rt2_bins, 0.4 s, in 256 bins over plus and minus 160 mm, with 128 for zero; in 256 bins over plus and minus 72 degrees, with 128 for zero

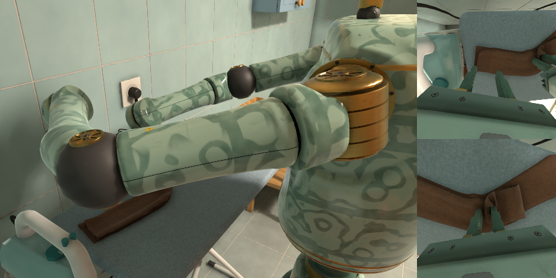R 503 65 908, 0 -1 -100, 33 -94 1, 20. L 529 245 985, -2 -9 -100, -37 -92 9, 42. Base. Camera 41 662 1416, 38 -81 -44, -90 -44 3

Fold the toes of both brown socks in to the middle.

0 123 142 136 128 128 128 200 128 129 127 128 128 128 158 128 128 128
